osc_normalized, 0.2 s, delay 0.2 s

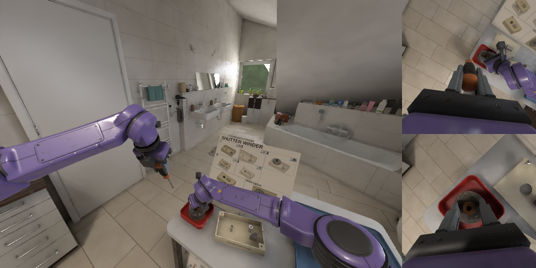R 575 141 45, 35 27 -90, 61 -80 0, 46. L 494 246 297, 39 0 -92, 0 -100 0, 29. Base. Camera 141 21 589, 90 21 -38, 23 -97 0

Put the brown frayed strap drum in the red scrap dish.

[-0.050, -0.069, 0.120, -0.001, 0.001, -0.014, 0.02, 0.000, 0.000, 0.000, 0.000, 0.000, 0.000, 1.00, 0.000, 0.000, 0.000]
